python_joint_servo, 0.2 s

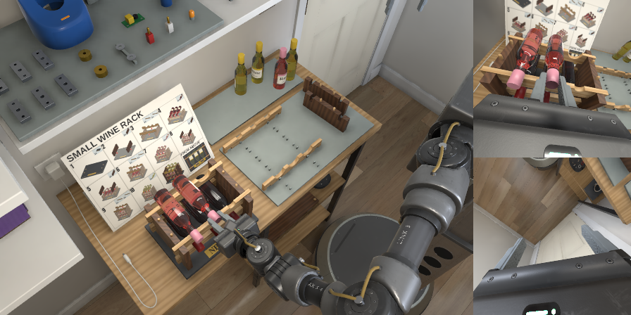R joints 142 54 -142 119 -71 21 -172, 431 -420 291, 0 0 -100, 68 74 0, 110. L joints 65 99 -108 110 16 -1 -100, 464 575 182, 89 -16 -43, -18 -98 0, 23. Torso joints 875. Base. Camera 135 903 1216, 34 -42 -84, -78 -62 0
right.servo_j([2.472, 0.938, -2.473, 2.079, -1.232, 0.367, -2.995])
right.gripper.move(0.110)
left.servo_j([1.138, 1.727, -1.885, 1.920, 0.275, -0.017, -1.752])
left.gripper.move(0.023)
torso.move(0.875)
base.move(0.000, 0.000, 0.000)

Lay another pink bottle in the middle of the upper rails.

right.servo_j([2.472, 0.938, -2.473, 2.080, -1.232, 0.367, -2.994])
left.servo_j([1.126, 1.718, -1.868, 1.913, 0.208, -0.030, -1.744])
left.gripper.move(0.000)
